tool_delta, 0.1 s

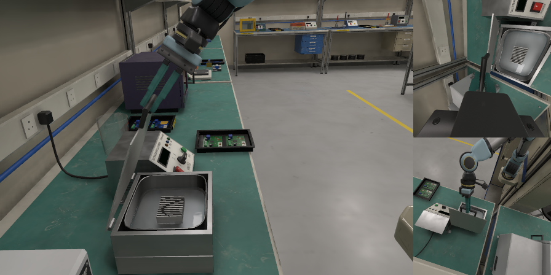R -125 188 608, -58 80 -16, 81 58 -1, 11. Camera 1395, -1 40 91, 100 3 0

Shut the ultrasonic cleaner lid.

R498550493498500500489
